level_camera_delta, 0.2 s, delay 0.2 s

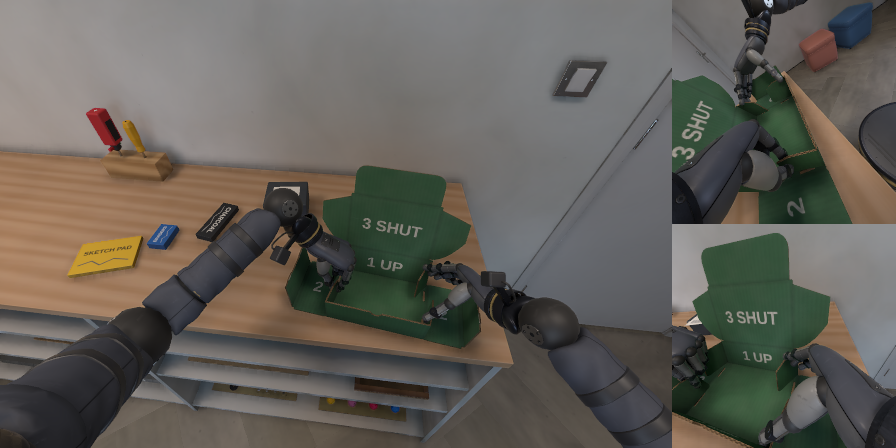R 195 545 347, -67 72 17, 26 1 97, 96, tips 15 -12 123, 26 107 124, 4 106 125, -13 107 121, -28 104 102. L 1 571 379, -1 99 -10, -99 0 13, 0, tips 15 -40 124, 17 -52 125, 7 -45 63, -10 -43 56, -22 -42 51. Base. Camera 621, 0 70 71, 100 0 0

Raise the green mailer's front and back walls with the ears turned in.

R501523499509499496499t500500501i491494502m500500500r500500500l501500500 L500504501500500500500t505479491i503521490m500500500r500500500l500500500 B500500500
